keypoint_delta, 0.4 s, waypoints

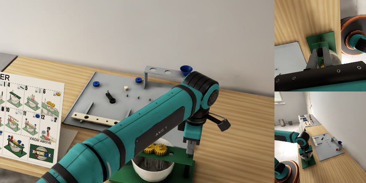R 164 785 709, -1 100 1, -24 0 -97, 16. Base. Camera 1801, 0 62 78, 100 0 0

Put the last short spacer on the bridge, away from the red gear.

R500513501499500495502500504 B500500500
